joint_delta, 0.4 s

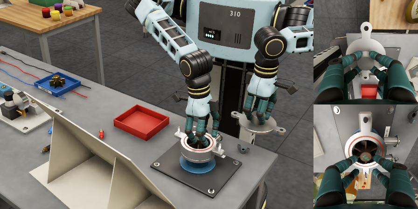R joints 109 -4 -119 70 -56 61 70, 491 97 119, 2 17 -98, -99 13 0, 33, tips 18 -25 131, 19 24 131, -19 24 131, -19 -24 131. L joints 120 60 -113 120 -76 85 49, 408 222 179, 0 0 -100, 99 -13 0, 13, tips 19 14 129, 19 -15 130, -19 -14 129, -19 14 129. Torso joints 679. Base. Camera 1302 406 756, -74 -42 -52, -49 87 -1

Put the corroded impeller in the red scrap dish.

R486497490500491483503491t500505500i500497500m500491501r500509501 L502500501500502502501487t499478488i502538473m502536474r502463474 B500500500
